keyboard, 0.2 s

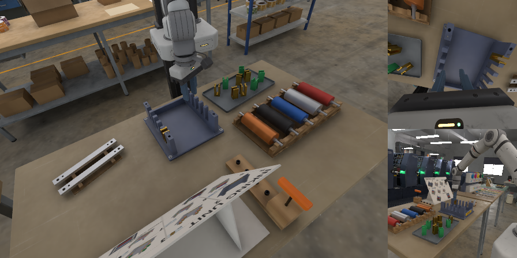R -53 415 556, -1 100 0, -62 0 -79, 33. Base. Camera 552, -7 73 68, 100 9 0

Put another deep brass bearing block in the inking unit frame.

> d28 w40 q6
